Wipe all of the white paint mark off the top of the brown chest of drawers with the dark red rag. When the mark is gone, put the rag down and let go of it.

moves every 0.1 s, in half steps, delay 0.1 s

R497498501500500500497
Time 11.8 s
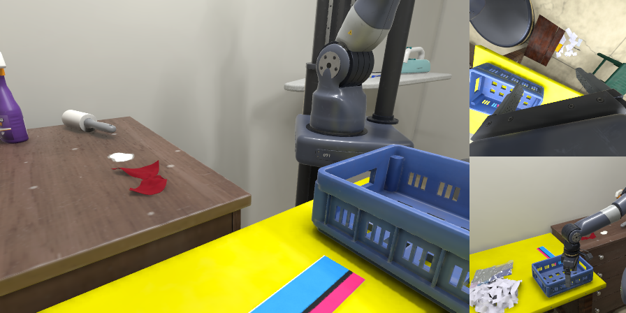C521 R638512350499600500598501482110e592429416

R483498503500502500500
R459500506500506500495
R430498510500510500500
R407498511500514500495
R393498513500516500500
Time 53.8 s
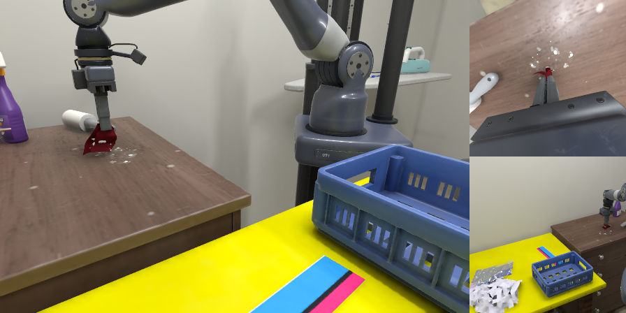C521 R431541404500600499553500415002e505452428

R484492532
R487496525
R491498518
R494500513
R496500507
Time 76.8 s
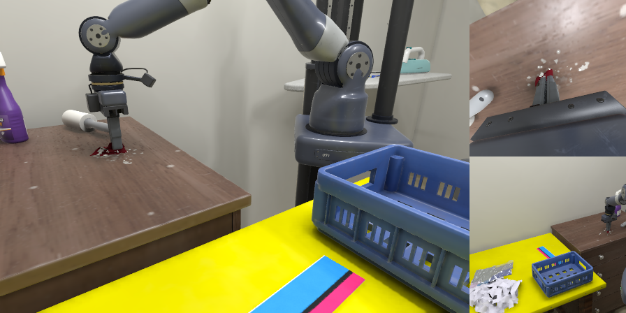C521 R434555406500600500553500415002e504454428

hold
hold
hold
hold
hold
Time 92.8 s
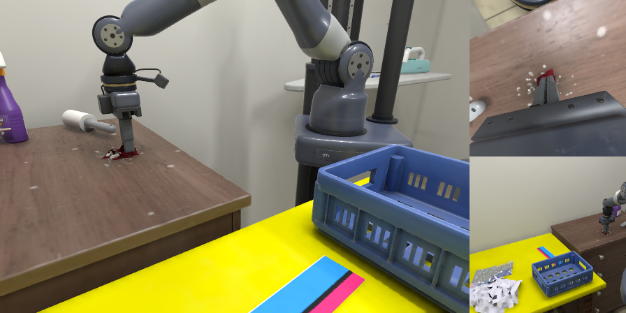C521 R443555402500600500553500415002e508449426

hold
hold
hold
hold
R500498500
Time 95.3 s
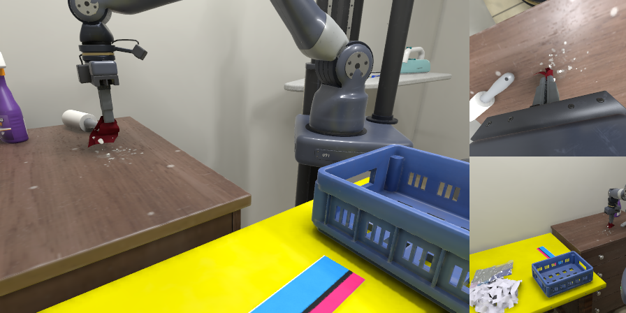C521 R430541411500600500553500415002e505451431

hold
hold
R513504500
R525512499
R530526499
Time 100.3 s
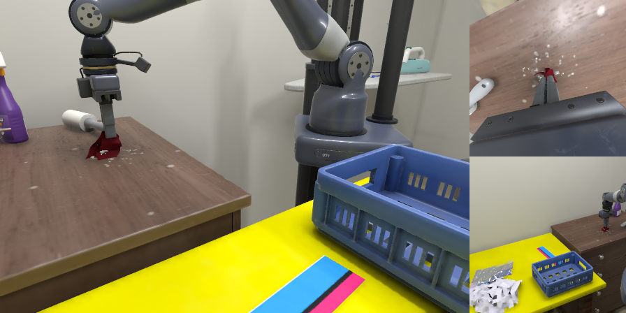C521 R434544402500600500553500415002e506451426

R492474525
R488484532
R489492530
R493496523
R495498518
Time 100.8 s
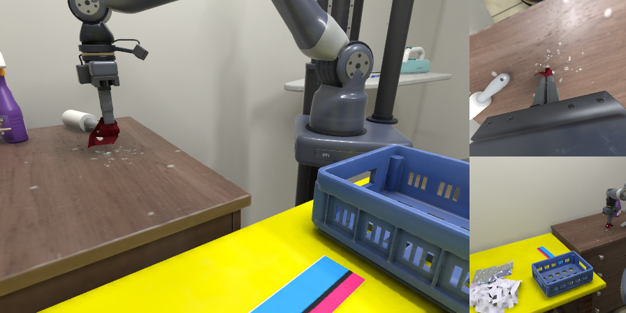C521 R431541409500600500553500415002e506450430

R495498513
hold
hold
hold
hold
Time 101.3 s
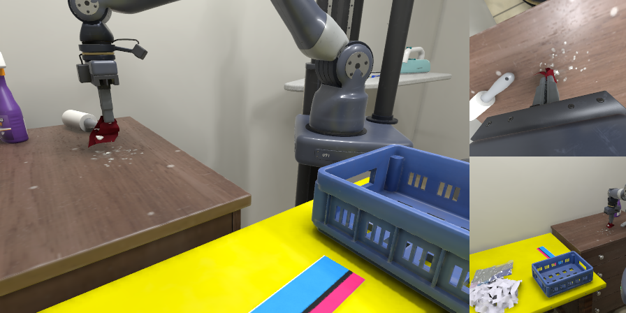C521 R430540411500600500553500415002e506451431

hold
hold
hold
hold
hold
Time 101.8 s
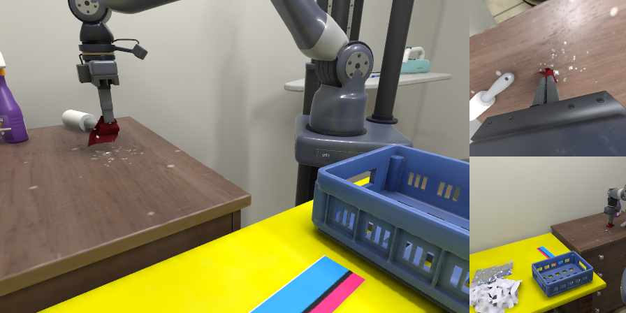C521 R430540411500600500553500415002e506451431

hold
hold
hold
R514502503
R528504503
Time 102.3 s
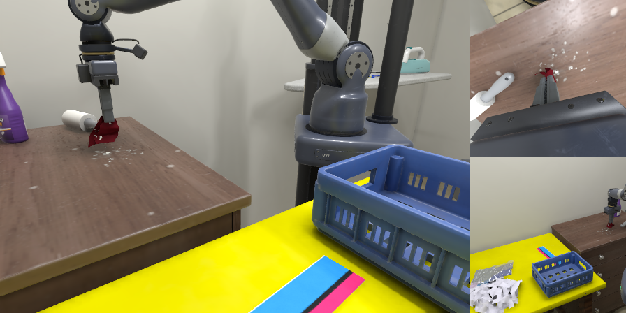C521 R431541411500600500553500415002e506450431

R539506502
R546514503
R541526503
R529538501
R515540501
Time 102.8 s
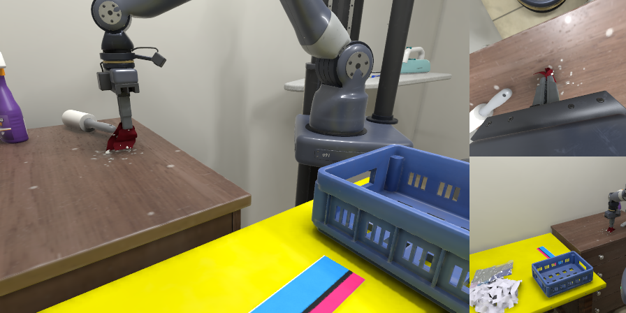C521 R441547411500600500553501415002e511446431

R506538501
R502528501
R502520501
R502510501
hold
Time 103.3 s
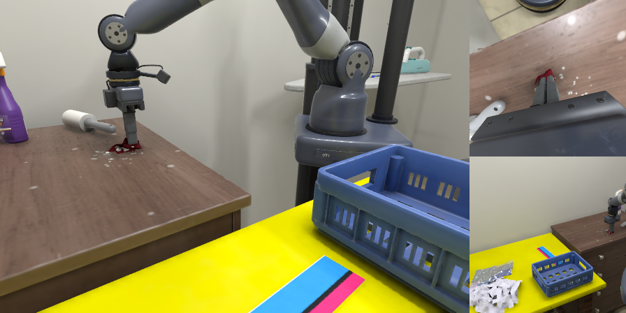C521 R442554412500600500553500415002e508448430

hold
hold
hold
hold
hold
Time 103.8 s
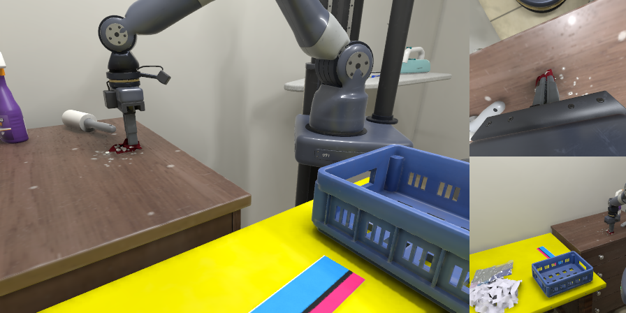C521 R442554412500600500553500415002e508448430

R500498500
R500492500
R502482501
R502472501
R500466500
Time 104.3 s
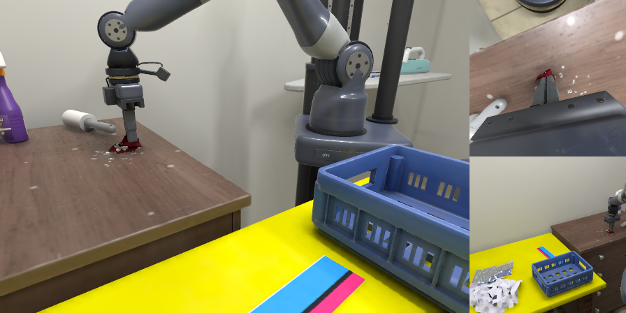C521 R442551412500600500553500415002e509447431

R498458499
R493452496
R480460490
R468474484
R460494482
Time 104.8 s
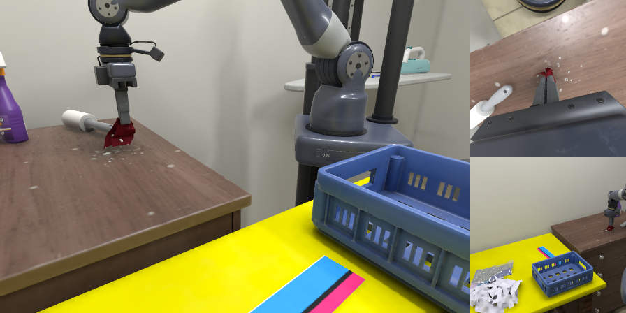C521 R438541410500600500553500415002e511445431

R460510482
R472530488
R484542492
R495542497
R500536500
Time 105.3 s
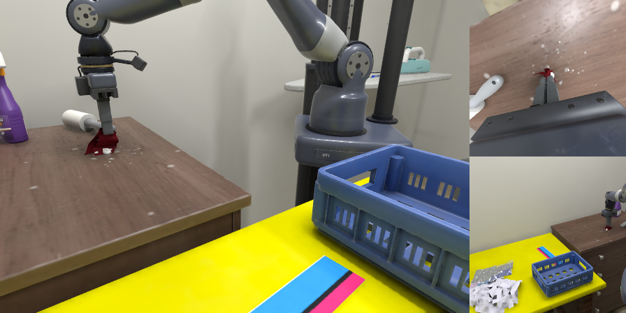C521 R430547407500600500553500415002e504453428

R502528501
R502518501
R503510499
hold
hold
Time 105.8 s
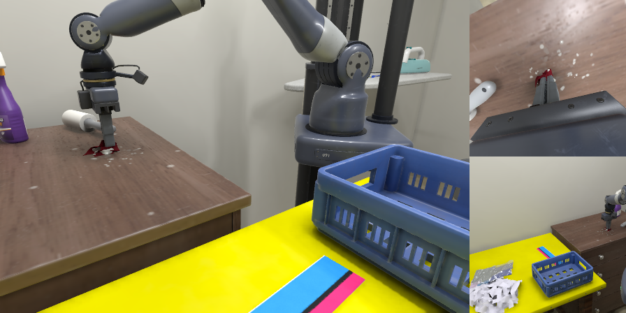C521 R430553406500600500553500415002e502456428

hold
hold
hold
hold
R502496501
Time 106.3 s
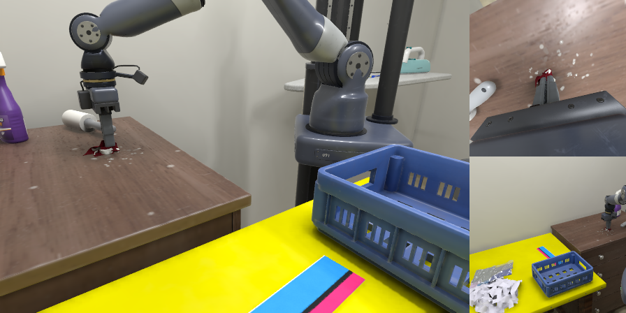C521 R430553406500600500553500415002e502456428

R502488501
R502476501
R499462502
R500454504
R497454514
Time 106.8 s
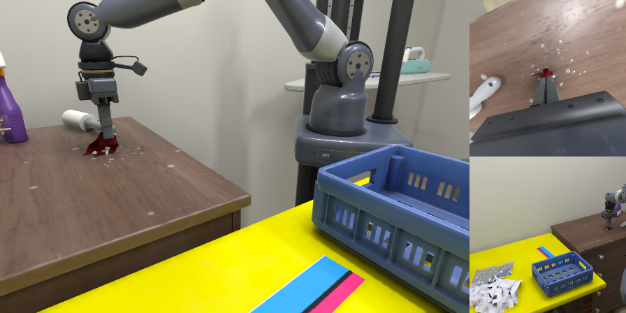C521 R430546407500600500553500415002e504453428

R493462523
R491476527
R493490523
R497498514
hold
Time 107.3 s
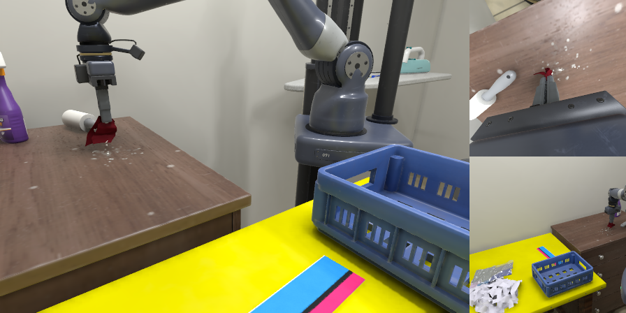C521 R428541412500600500553500415002e504452431

hold
hold
hold
hold
hold
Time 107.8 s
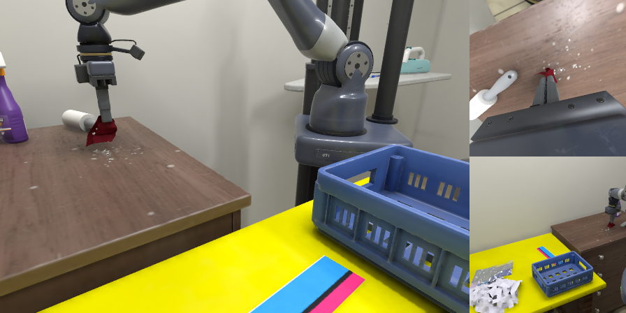C521 R428541413500600500553500415002e504452431

hold
hold
hold
hold
hold
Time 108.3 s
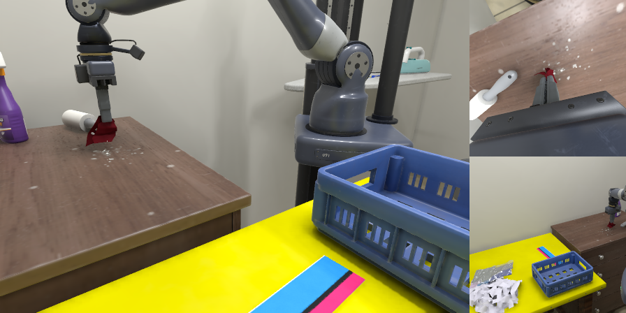C521 R428541413500600500553500415002e504452431

R508506506
R517516511498500499500
R521528515
R520538514
R513542509
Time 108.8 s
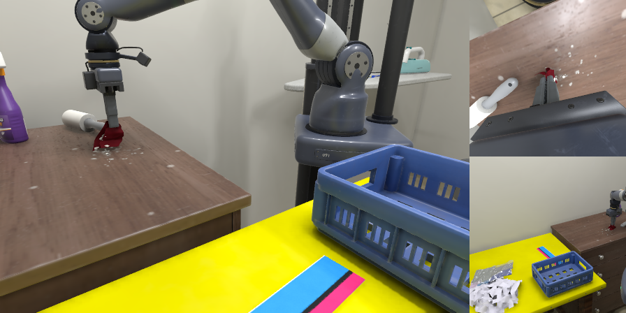C521 R432547415500600499553499415002e505451433

R505538503
R502528501
R503518499
R503510499
hold
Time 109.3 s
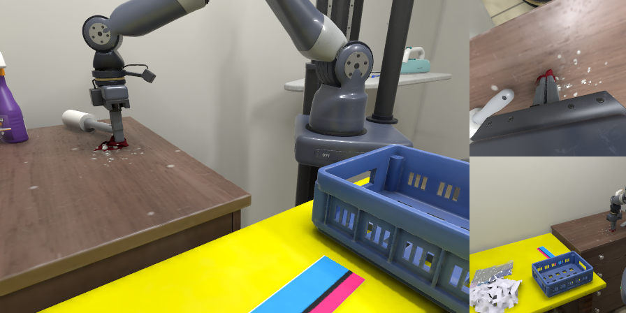C521 R432554416500600500553499415002e503453432

hold
hold
hold
R502496501
R502490501
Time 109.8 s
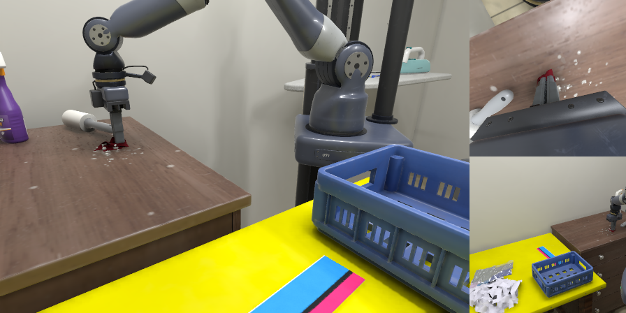C521 R432554416500600500553499415002e503453432

R502482501
R500470500
R501460498
R510454494
R518454487
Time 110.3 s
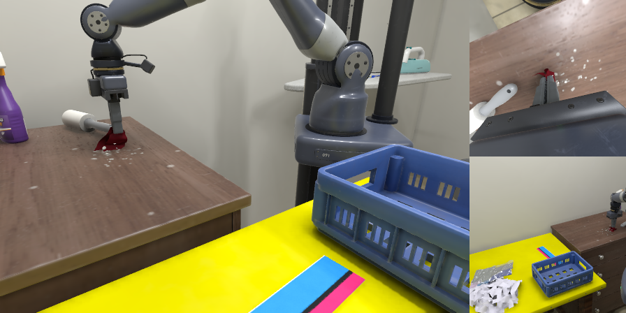C521 R433546415500600500553499415002e506450433

R529468479
R539486472
R545496469
R543506468
R535524475
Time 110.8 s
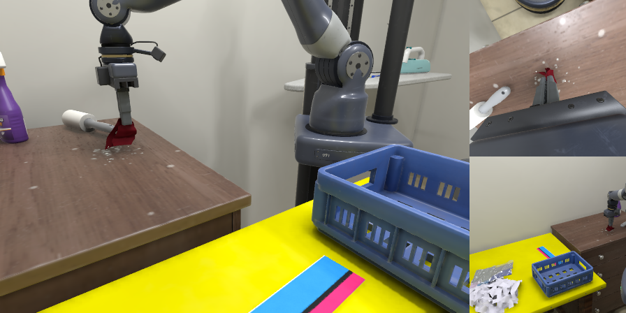C521 R443542408500600500553500415002e513444430

R522540482
R511544492
R504538497
R502530501
R502522501
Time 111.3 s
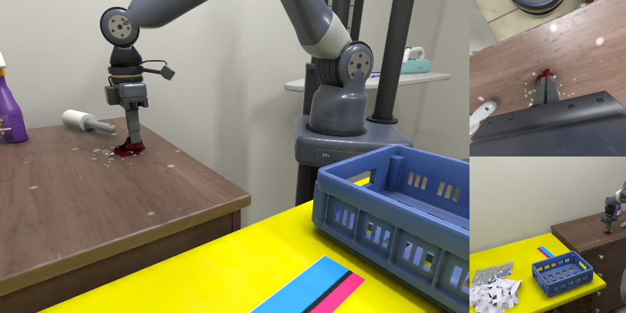C521 R446553405500600500553499415002e511446428

R502510501
hold
hold
hold
hold
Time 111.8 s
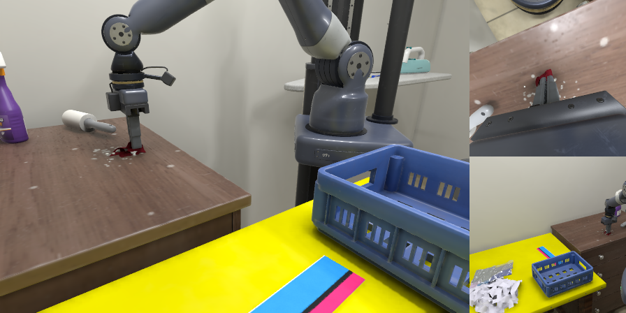C521 R446554406500600500553499415002e510447428

hold
R500490500
R500480500
R502470501
R503462499
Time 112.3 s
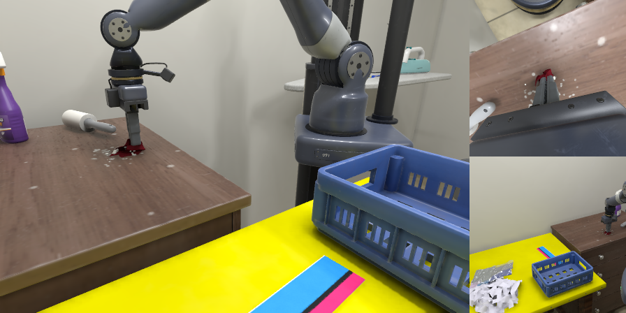C521 R446550406500600500553500415002e512445428

R502456492
R500456482
R499470466
R500494455
R499520462
